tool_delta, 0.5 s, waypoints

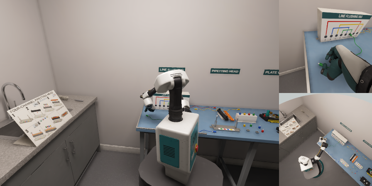R 79 674 1303, -32 87 37, 72 -3 69, 6, tips 18 32 106, 18 62 108, 6 43 74, -10 41 66, -21 39 60. Base. Camera 746, 0 34 94, 100 0 0

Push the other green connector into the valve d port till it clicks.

R485500509501498501504t500497500i500501500m500500500r500500499l500500500
